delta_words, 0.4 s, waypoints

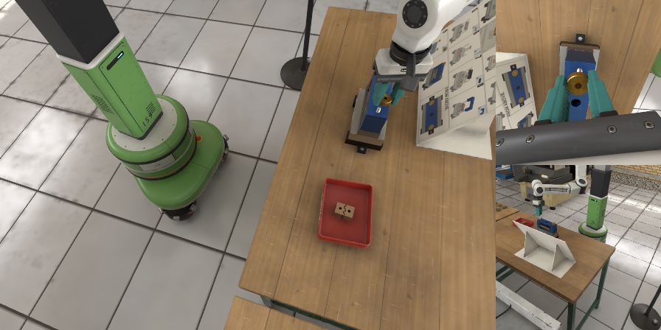R 276 544 465, 0 100 0, -100 0 4, 28. Base. Camera 1561, -7 87 48, 100 8 0

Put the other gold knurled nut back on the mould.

R left 2 down 16 away 2 ccw 6 close 28 B500500500
